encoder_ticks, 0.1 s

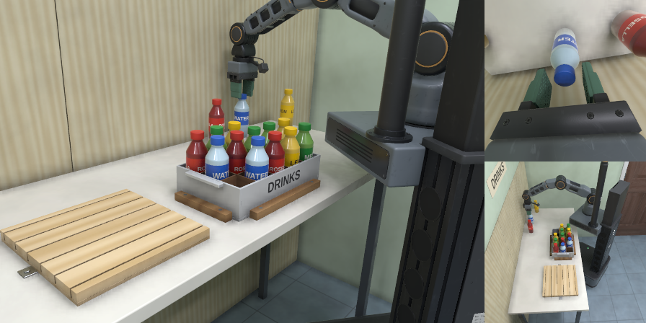R joints -34 60 58 0 62 -4, 563 333 148, 0 0 -100, -61 80 0, 48. Torso joints 572. Base. Camera -778 630 388, 92 -21 -33, -21 -98 4
1667,2729,2710,2047,2751,2005,48,572,0,0,2048

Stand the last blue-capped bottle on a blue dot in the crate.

1667,2743,2709,2047,2737,2005,43,572,0,0,2048
